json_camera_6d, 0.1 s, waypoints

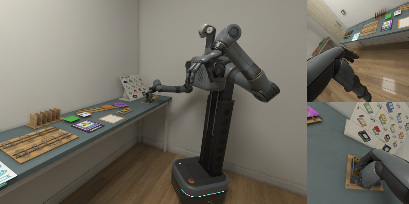R -47 -16 1630, -4 96 26, -62 -23 75, 10, tips 19 34 123, 25 58 124, 6 62 124, -13 41 58. L 212 -99 688, -3 96 27, 97 -4 25, 96, tips 17 13 122, 29 -106 123, 6 -107 125, -18 -107 121. Base. Camera 1257, 3 -96 -27
{"right": {"position": [-0.047, -0.016, 1.630], "rotation": [-0.783, 0.131, -0.609, -0.621, -0.229, 0.750], "gripper": 0.010, "thumb": [0.019, 0.034, 0.123], "index": [0.025, 0.058, 0.124], "middle": [0.006, 0.062, 0.124], "ring": [-0.013, 0.041, 0.058]}, "left": {"position": [0.212, -0.099, 0.688], "rotation": [-0.248, -0.267, 0.931, 0.968, -0.039, 0.247], "gripper": 0.096, "thumb": [0.017, 0.013, 0.122], "index": [0.029, -0.106, 0.123], "middle": [0.006, -0.107, 0.125], "ring": [-0.018, -0.107, 0.121]}, "base": [0.000, 0.000, 0.000]}

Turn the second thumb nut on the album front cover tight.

{"right": {"position": [-0.045, -0.016, 1.632], "rotation": [-0.924, 0.071, -0.376, -0.381, -0.262, 0.887], "gripper": 0.000, "thumb": [0.020, 0.051, 0.117], "index": [0.024, 0.052, 0.121], "middle": [0.006, 0.052, 0.119], "ring": [-0.013, 0.041, 0.057]}, "left": {"position": [0.213, -0.100, 0.689], "rotation": [-0.248, -0.267, 0.931, 0.968, -0.038, 0.247], "gripper": 0.096, "thumb": [0.017, 0.013, 0.122], "index": [0.029, -0.106, 0.123], "middle": [0.006, -0.107, 0.125], "ring": [-0.018, -0.107, 0.121]}, "base": [0.000, 0.000, 0.000]}
